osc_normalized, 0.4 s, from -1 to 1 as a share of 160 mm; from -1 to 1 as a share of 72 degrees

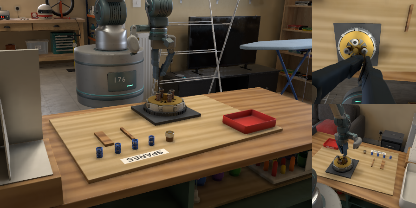R 479 5 163, 0 0 -100, -27 -96 0, 4. Base. Camera 1462 -563 431, -82 47 -32, 49 87 1

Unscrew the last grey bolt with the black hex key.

[0.003, 0.018, 0.046, 0.001, 0.000, -0.227, 1.00, 0.000, 0.000, 0.000]
